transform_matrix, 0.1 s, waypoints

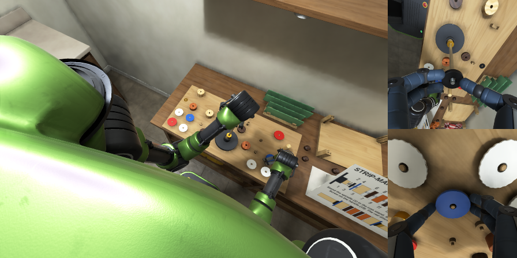R 484 -291 31, 10 11 -99, -77 64 0, 58, tips 0 -37 146, 12 38 147, -12 38 147. L 465 2 314, 10 -16 -98, 96 26 6, 23, tips 0 20 129, 12 -20 131, -12 -21 131. Base. Camera 84 28 911, 35 20 -91, 50 -87 0
right matrix: -0.633 -0.768 0.100 0.484 -0.759 0.641 0.114 -0.291 -0.151 -0.003 -0.988 0.031; gripper: 0.058; thumb: 0.000 -0.037 0.146; index: 0.012 0.038 0.147; middle: -0.012 0.038 0.147
left matrix: -0.250 0.963 0.101 0.465 0.952 0.263 -0.157 0.002 -0.178 0.057 -0.982 0.314; gripper: 0.023; thumb: 0.000 0.020 0.129; index: 0.012 -0.020 0.131; middle: -0.012 -0.021 0.131
base: 0.000 0.000 0.000

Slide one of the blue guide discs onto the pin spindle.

right matrix: -0.634 -0.768 0.096 0.484 -0.758 0.641 0.120 -0.291 -0.154 0.003 -0.988 0.031; gripper: 0.051; thumb: 0.000 -0.034 0.146; index: 0.012 0.034 0.147; middle: -0.012 0.034 0.147
left matrix: -0.251 0.964 0.089 0.465 0.954 0.262 -0.145 0.002 -0.163 0.049 -0.985 0.300; gripper: 0.008; thumb: 0.000 0.015 0.126; index: 0.012 -0.016 0.129; middle: -0.012 -0.017 0.129
